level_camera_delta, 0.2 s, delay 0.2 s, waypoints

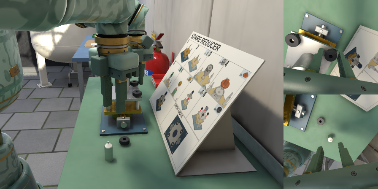R -59 218 469, 0 100 0, 73 0 -69, 35. L -21 250 719, 0 100 1, 95 0 31, 35. Base. Camera 1225, 1 38 92, 100 -2 0

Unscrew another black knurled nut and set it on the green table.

R500500500500499500500 L500500499500515500501 B501501500
